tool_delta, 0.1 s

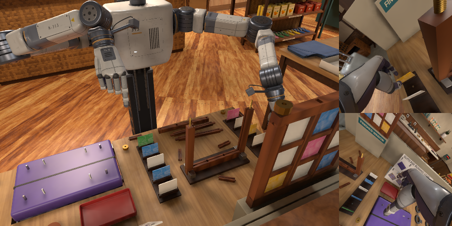R -155 372 596, 0 100 0, 39 0 -92, 72, tips 15 -12 123, 15 105 124, 6 43 74, -10 40 66, -22 39 60. L 381 612 658, 0 100 0, -38 -1 92, 10, tips 15 -27 124, 16 -60 125, 6 -43 74, -10 -40 66, -22 -39 60. Base. Camera 719, -2 60 80, 100 3 0

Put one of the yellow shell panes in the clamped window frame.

R500500500500500500499t500500500i500500500m500500500r500500501l500500500 L496495508501500500492t501491498i501507498m500500499r500500499l501500499 B500500500
